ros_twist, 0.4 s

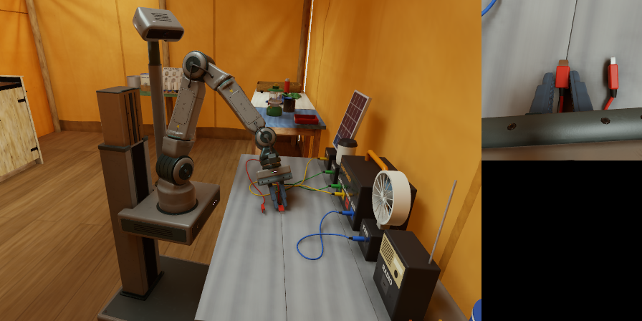R 477 -85 20, 34 -41 -85, -90 -39 -18, 19. Base. Camera 549 -934 511, -22 90 -37, 97 25 2

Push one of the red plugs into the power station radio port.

twist: {linear: {x: 0.001, y: 0.001, z: -0.005}, angular: {x: -0.05, y: 0.12, z: 0.00}}
gripper: {position: 0.016}
cmd_vel: {linear: {x: 0.000, y: 0.000}, angular: {z: 0.000}}
